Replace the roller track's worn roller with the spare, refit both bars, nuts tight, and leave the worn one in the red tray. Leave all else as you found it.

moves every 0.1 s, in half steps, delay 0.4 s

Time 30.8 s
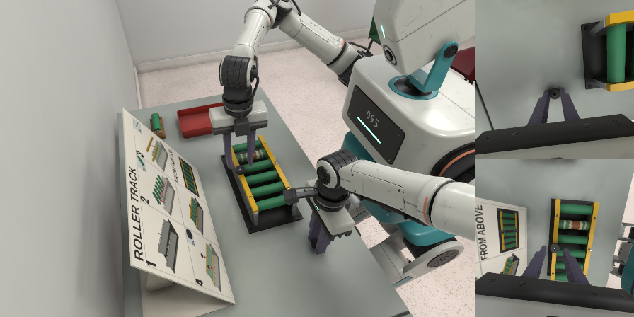C545 R498651395500600500598500520044e521577466 L543676349500600500473500596037e578575291

R500514500 L500478500
R500528500 L500452500
R500534500 L498422500
R500530500500500500460 L500402500
R500520500500500500460 L502414500
R500506500500500500460 L502442500e521482506
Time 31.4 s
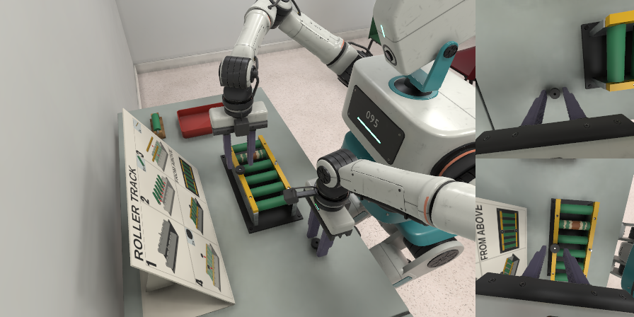C545 R498652395500600500598500520044e521577466 L543675349500600500472500596042e579574291

R500500500 L500470500
R500500500500500500471
hold
hold
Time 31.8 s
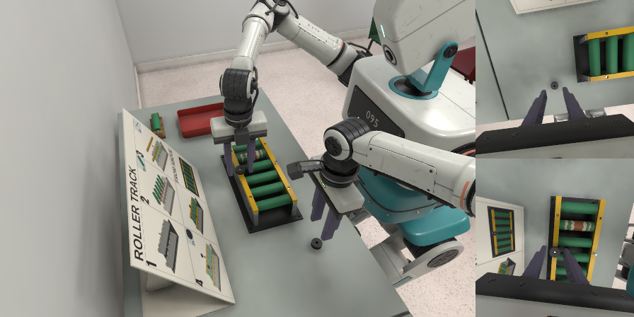C545 R498659395500600500598500520044e520579466 L543656349500600501472499596042e587571289

hold
R500498500500492500500
R500498500500454500500
R500498500500412500500
R500498500500392500500e489520506
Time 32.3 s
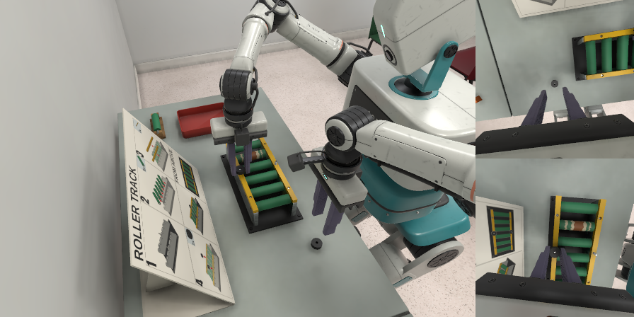C545 R498659395500600500598500520025e520579466 L543652349500600500472500596042e588569290

R500498500500390500500
R498498500500390500500
R498498500500390500500
R498498500500390500500
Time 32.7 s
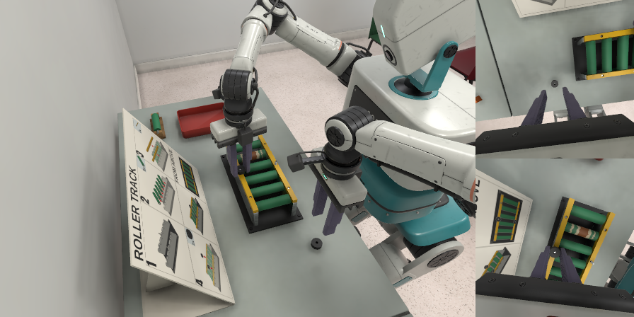C545 R498659395500600500586500552025e518582467 L543653349500600500472500596042e588569290

R498498500500390500500e492516503
R498498500500390500500
R498498500500390500500
R498498500500390500500
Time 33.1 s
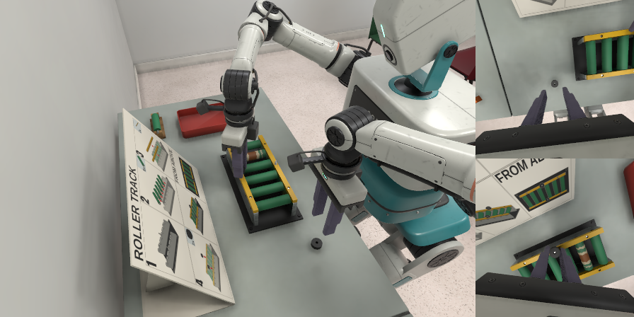C545 R498659395500600500519500598025e516587468 L543653349500600500472500596042e588569290

R500498500500390500500
R500498498500390500500
R500498498500390500500e496512499
R500498498500390500500
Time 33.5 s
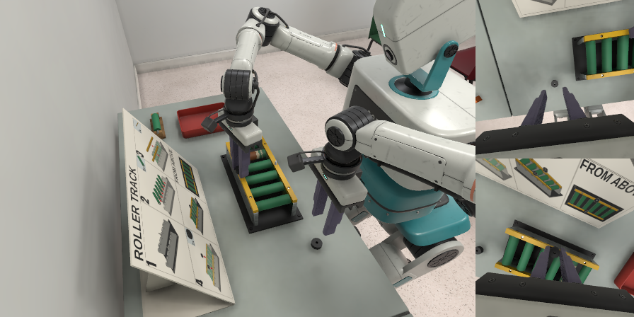C545 R498659395500600500440500580025e514591469 L543653349500600500472500596042e588569290

R500498498500390500500 L500500500
R500498498500390500500
R500498498500388500500
R500498500500388500500e497510496
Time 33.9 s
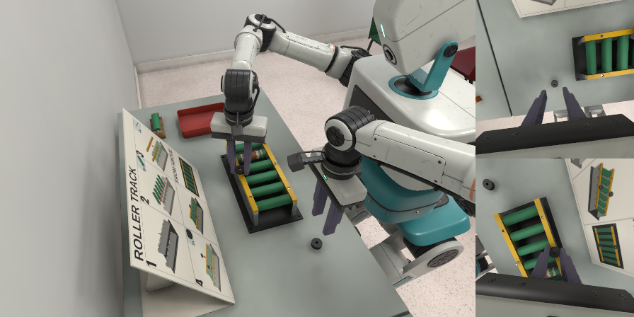C545 R498659395500600500400500509025e512595469 L543653349500600500472500596042e588569290

R500498500500390500500
R500498500500390500500
R500498500500390500500
R500498500500390500500
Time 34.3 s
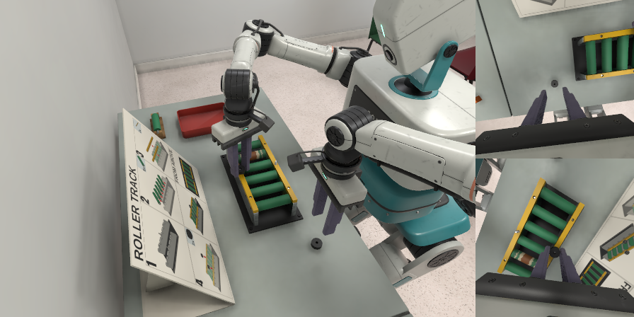C545 R498659395500600500427499432025e511599469 L543653349500600500472500596042e588569290

R500498500500390500500e497506496
R500498500500390500500
R500498500500398500510
R500498500500436500508
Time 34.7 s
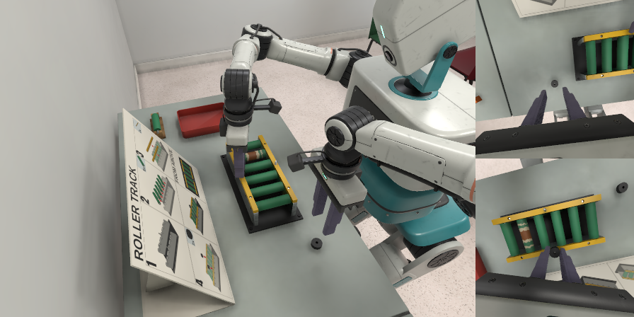C545 R498659395500600499501499400025e510602469 L543653349500600500472500596042e588569290

hold
R500498500500496500500
hold
hold
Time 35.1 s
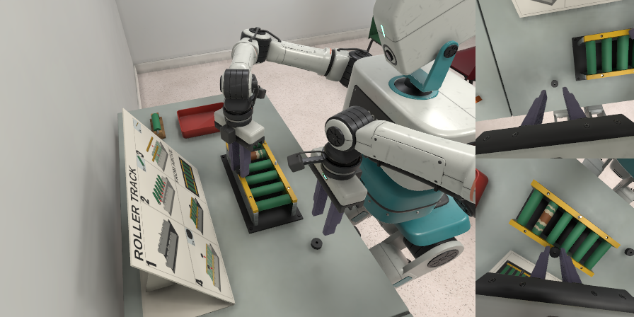C545 R498659395500600500573499432025e510604469 L543653349500600500472500596042e588569290

hold
hold
hold
R500500500500546500500
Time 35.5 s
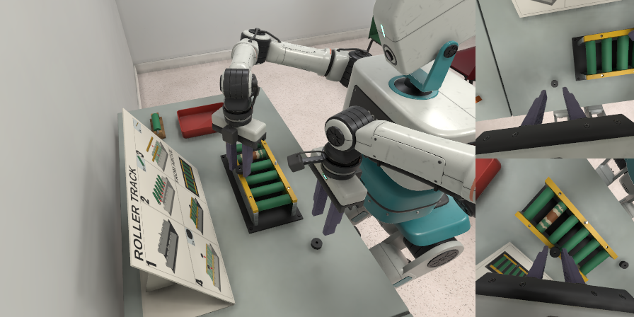C545 R498658395500600500580500440033e510605468 L543653349500600500472500596042e588569290

R500500500500594500500
R500500500500610500500
R500500500500610500500e504482501
R500500500500610500500
R500500500500610500500
R500500502500610500500
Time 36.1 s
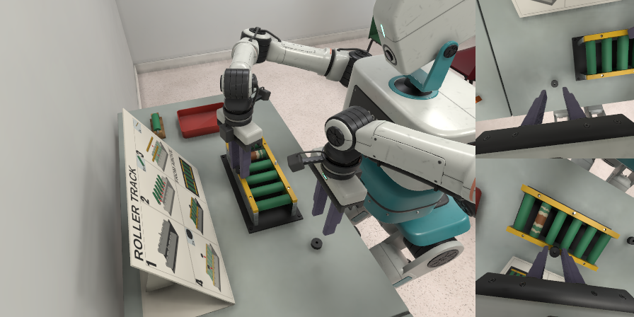C545 R498658395500600500546500411033e510604469 L543653349500600500472500596042e588569290

R500500500500610500500
R500500500500610500500e506480501
R500500500500610500500
R500498500500610500500
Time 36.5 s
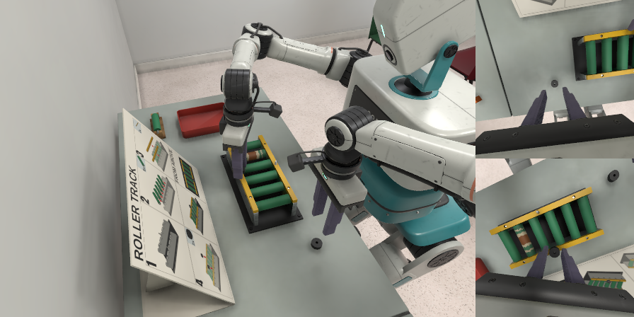C545 R498658395500600500465500406033e511601469 L543653349500600500472500596042e588569290

R500500500498610500500
R500500500498610500500
R500500500500610500500
R500500500500610500500e508476497
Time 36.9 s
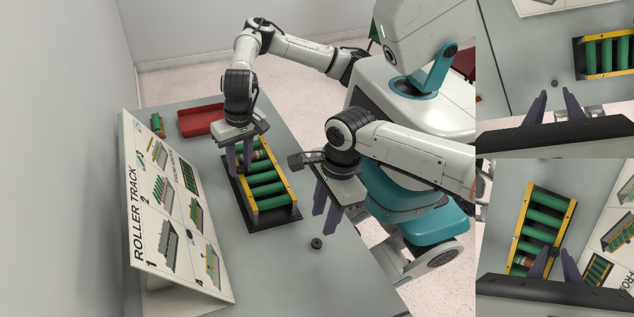C545 R498658395500600500407500463033e512597469 L543653349500600500472500596042e588569290

R500500500500610500500
R500500500500610500500
R500500500500610500500
R500500500500610500500
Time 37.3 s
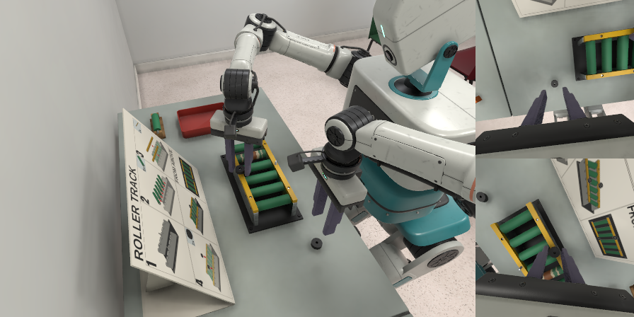C545 R498658395500600500410500544033e513594469 L543653349500600500472500596042e588569290

R502500500500610500500e511476496
R500500500500610500500
R500498500500602500500
R500498500500564500500
